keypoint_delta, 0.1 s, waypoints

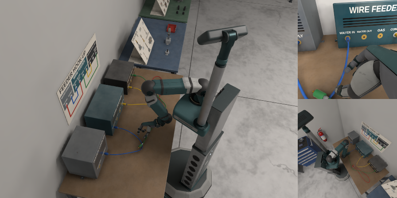R 0 1528 987, -40 73 -55, -81 -1 58, 21, tips 15 22 124, 15 72 126, 6 44 74. Base. Camera 2438, 3 75 66, 100 -4 0

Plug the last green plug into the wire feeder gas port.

R500500500496499502503499497t500502500i500498499m500499500 B500500500
